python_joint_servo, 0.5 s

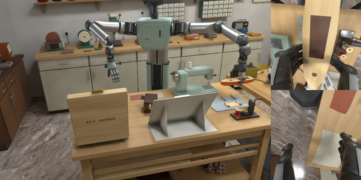R joints 114 59 -128 124 -68 0 106, 423 -301 951, 1 1 -100, 70 71 1, 126, tips 0 -75 145, 23 74 147, 0 74 147, -23 74 147. L joints 113 65 -136 50 -84 24 -82, 437 688 992, -10 -6 -99, 88 46 -12, 60, tips 0 41 145, 23 -36 147, 0 -36 146, -23 -36 147. Torso joints 785. Base. Camera 2167 385 1675, -88 -24 -41, -25 97 -4
right.servo_j([1.986, 1.024, -2.237, 2.163, -1.186, 0.007, 1.853])
right.gripper.move(0.126)
right.move_thumb(0.000, -0.075, 0.145)
right.move_index(0.023, 0.074, 0.147)
right.move_middle(0.000, 0.074, 0.147)
right.move_ring(-0.023, 0.074, 0.147)
left.servo_j([1.973, 1.143, -2.372, 0.866, -1.465, 0.426, -1.440])
left.gripper.move(0.060)
left.move_thumb(0.000, 0.041, 0.145)
left.move_index(0.023, -0.036, 0.147)
left.move_middle(0.000, -0.036, 0.146)
left.move_ring(-0.023, -0.036, 0.147)
torso.move(0.785)
base.move(0.000, 0.000, 0.000)

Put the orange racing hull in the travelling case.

right.servo_j([1.985, 1.031, -2.240, 2.155, -1.182, 0.009, 1.837])
left.servo_j([1.982, 1.145, -2.368, 0.881, -1.470, 0.415, -1.428])
left.gripper.move(0.045)
left.move_thumb(0.000, 0.025, 0.142)
left.move_index(0.023, -0.027, 0.145)
left.move_middle(0.000, -0.028, 0.145)
left.move_ring(-0.023, -0.027, 0.145)
base.move(0.019, -0.044, 0.003)
